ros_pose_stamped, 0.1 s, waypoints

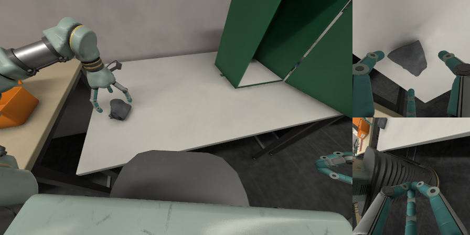R 212 -399 940, 13 76 -64, -11 -63 -77, 0, tips 0 -7 147, 6 4 148, -6 4 148. L 468 302 913, 0 0 -100, 4 -100 0, 125, tips 0 71 147, 61 -35 146, -61 -35 146. Base. Head 3 52. Camera 98 3 1277, 61 3 -79, 5 -100 0
right_pose: {position: {x: 0.2122, y: -0.3987, z: 0.9402}, orientation: {x: -0.902, y: 0.076, z: -0.038, w: 0.424}}
right_gripper: {position: 0.0000}
right_thumb: {thumb_x: 0.0000, thumb_y: -0.0069, thumb_z: 0.1469}
right_index: {index_x: 0.0063, index_y: 0.0040, index_z: 0.1476}
right_middle: {middle_x: -0.0063, middle_y: 0.0040, middle_z: 0.1479}
left_pose: {position: {x: 0.4682, y: 0.3022, z: 0.9132}, orientation: {x: -1.000, y: -0.018, z: -0.001, w: 0.001}}
left_gripper: {position: 0.1255}
left_thumb: {thumb_x: 0.0000, thumb_y: 0.0711, thumb_z: 0.1466}
left_index: {index_x: 0.0610, index_y: -0.0353, index_z: 0.1465}
left_middle: {middle_x: -0.0611, middle_y: -0.0354, middle_z: 0.1465}
base: {forward: 0.0000, left: 0.0000, turn_left: 0.000}
head: {pan: 0.051, tilt: 0.908}

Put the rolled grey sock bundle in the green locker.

right_pose: {position: {x: 0.2118, y: -0.3994, z: 0.9403}, orientation: {x: -0.901, y: 0.074, z: -0.036, w: 0.426}}
right_gripper: {position: 0.0002}
right_thumb: {thumb_x: 0.0000, thumb_y: -0.0019, thumb_z: 0.1443}
right_index: {index_x: -0.0004, index_y: 0.0000, index_z: 0.1441}
right_middle: {middle_x: 0.0005, middle_y: 0.0002, middle_z: 0.1441}
left_pose: {position: {x: 0.4680, y: 0.3072, z: 0.9082}, orientation: {x: -1.000, y: -0.019, z: -0.002, w: -0.001}}
left_gripper: {position: 0.1257}
left_thumb: {thumb_x: 0.0000, thumb_y: 0.0715, thumb_z: 0.1458}
left_index: {index_x: 0.0611, index_y: -0.0355, index_z: 0.1468}
left_middle: {middle_x: -0.0614, middle_y: -0.0355, middle_z: 0.1467}
base: {forward: 0.0001, left: -0.0003, turn_left: 0.001}
head: {pan: 0.045, tilt: 0.901}
